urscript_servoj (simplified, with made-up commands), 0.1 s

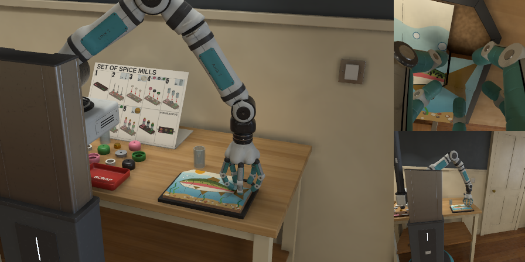R joints 74 44 104 0 31 58, 205 -504 44, 0 -1 -100, -67 -74 1, 59, tips 0 -36 146, 36 -12 147, 23 30 147, -23 31 146, -30 -10 146. Torso joints 783. Base. Camera -1039 -856 781, 85 34 -40, 37 -93 -1
servoj([1.2897, 0.7643, 1.8158, -0.0030, 0.5497, 1.0208])
rq_move(160)
set_thumb([0.000, -0.036, 0.146])
set_index([0.036, -0.012, 0.147])
set_middle([0.023, 0.030, 0.147])
set_ring([-0.023, 0.031, 0.146])
set_little([-0.030, -0.010, 0.146])
set_torso([0.783])
set_base([0.000, 0.000, 0.0000])

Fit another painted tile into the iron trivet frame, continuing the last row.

servoj([1.2669, 0.6924, 1.8790, -0.0024, 0.5598, 0.9723])
rq_move(149)
set_thumb([0.000, -0.040, 0.147])
set_index([0.040, -0.013, 0.146])
set_middle([0.024, 0.032, 0.147])
set_ring([-0.024, 0.034, 0.146])
set_little([-0.038, -0.012, 0.146])
set_base([0.000, 0.000, 0.0001])
